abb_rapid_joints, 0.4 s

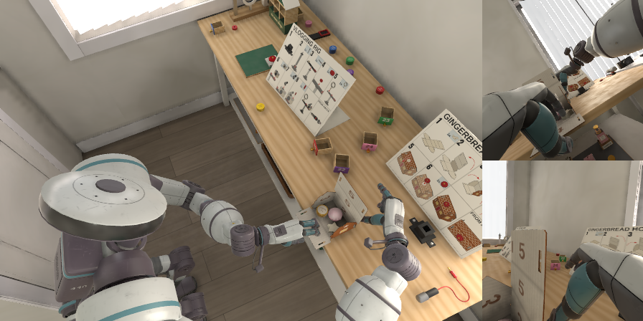R joints 88 36 -42 81 102 -47 -16, 900 -80 849, 0 68 -73, 74 49 45, 79, tips 21 -9 153, 21 125 154, 9 54 93. L joints 56 15 -54 129 -34 -79 51, 653 -86 785, 64 -7 -77, -77 4 -64, 47, tips 22 -24 153, 30 -91 154, 6 -92 154. Torso joints 280. Base. Camera 392 -378 1915, 11 52 -85, 94 -34 -9
T_ROB_R: MoveAbsJ [87.7,35.8,-42.3,80.9,102.5,-47.1,-16.1], vmax, fine, tool0;
T_ROB_R: g_MoveTo 78.6;
T_ROB_R: Set_thumb [21.4,-9.4,153.0];
T_ROB_R: Set_index [21.1,124.9,154.2];
T_ROB_R: Set_middle [8.5,54.3,92.9];
T_ROB_L: MoveAbsJ [56.4,14.8,-54.4,128.7,-34.1,-79.0,51.3], vmax, fine, tool0;
T_ROB_L: g_MoveTo 47.2;
T_ROB_L: Set_thumb [21.7,-24.1,153.0];
T_ROB_L: Set_index [29.9,-91.4,154.3];
T_ROB_L: Set_middle [5.7,-91.9,154.1];
Set_torso [280.1];
Set_base [0.0,0.0,0.0];

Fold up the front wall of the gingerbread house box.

T_ROB_R: MoveAbsJ [87.0,35.8,-43.1,83.1,101.1,-45.5,-14.8], vmax, fine, tool0;
T_ROB_R: g_MoveTo 78.3;
T_ROB_R: Set_thumb [21.4,-8.7,153.0];
T_ROB_R: Set_index [21.1,124.7,154.5];
T_ROB_R: Set_middle [8.6,54.2,93.6];
T_ROB_L: MoveAbsJ [57.0,17.2,-55.0,127.0,-33.0,-74.6,52.6], vmax, fine, tool0;
T_ROB_L: g_MoveTo 36.7;
T_ROB_L: Set_thumb [21.8,-29.4,153.1];
T_ROB_L: Set_index [29.8,-85.0,154.3];
T_ROB_L: Set_middle [5.7,-85.4,154.1];
Set_base [0.0,0.2,0.0];
